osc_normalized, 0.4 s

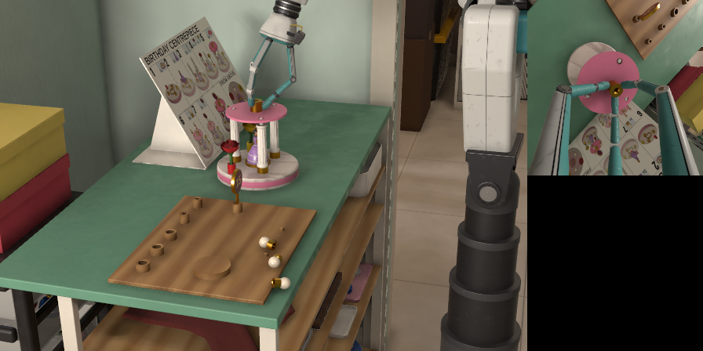R 551 -131 177, 24 29 -93, 89 30 33, 23, tips 0 -19 199, 16 9 199, -15 8 199. Camera -169 1614 813, 34 -85 -40, -93 -37 -2

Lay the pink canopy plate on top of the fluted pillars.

[-0.002, 0.000, -0.045, 0.000, 0.000, 0.000, 0.90, 0.000, 0.000, 0.000, 0.000, 0.000, 0.000, 0.000, 0.000, 0.000]
